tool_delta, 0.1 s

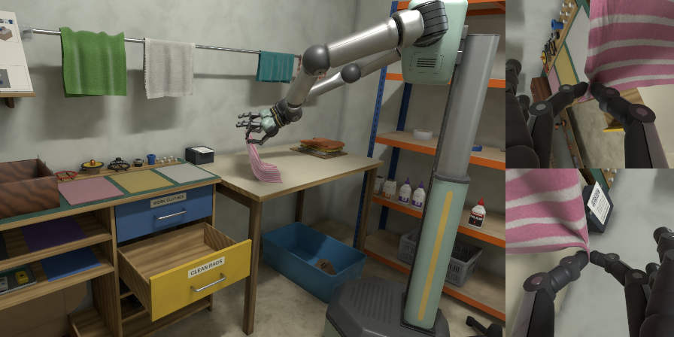R -2 318 1790, -81 58 5, -58 -81 5, 0, tips 0 -10 144, 23 78 145, 0 6 145, -23 78 145. L 3 319 1515, -80 58 17, 59 81 0, 0, tips 0 10 145, 23 -82 143, 0 -8 146, -23 -82 143. Base. Camera 1286, 2 29 96, 100 -6 0

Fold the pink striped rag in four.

R500519491500500500500t500510495i500500499m500486493r500501500 L502486489500500500500t500495498i500500500m500506497r500501500 B500500500
